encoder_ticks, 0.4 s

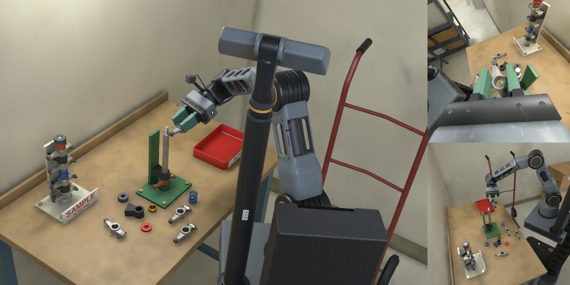R joints -27 25 97 61 89 55, 365 337 279, -61 67 -42, 74 67 -1, 29. Torso joints 538. Base. Camera -984 293 1202, 81 -4 -59, 2 -100 8
1746,2337,3155,2740,3057,2669,29,538,0,0,2048

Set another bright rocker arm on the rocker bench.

1806,2377,3283,2708,3012,2502,0,538,0,0,2048
